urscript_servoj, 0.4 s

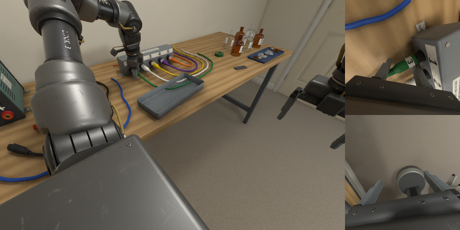R joints 139 -13 -130 79 -45 55 -172, 518 40 951, 0 0 -100, 0 -100 0, 110. L joints -15 122 -14 85 -56 18 60, 387 751 853, 9 25 -96, 59 77 26, 56. Torso joints 528. Camera 101 65 1228, 44 57 -70, 79 -62 0
servoj([2.4182, -0.2280, -2.2676, 1.3787, -0.7777, 0.9669, -3.0031]) # right
rq_move(0) # right
servoj([-0.2575, 2.1370, -0.2520, 1.4906, -0.9821, 0.3211, 1.0391]) # left
rq_move(126) # left
set_torso([0.528])

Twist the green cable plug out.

servoj([2.4186, -0.2292, -2.2676, 1.3784, -0.7781, 0.9667, -3.0024]) # right
servoj([0.0056, 2.0458, -0.3745, 1.5844, -0.9443, 0.1885, 1.0948]) # left
rq_move(100) # left
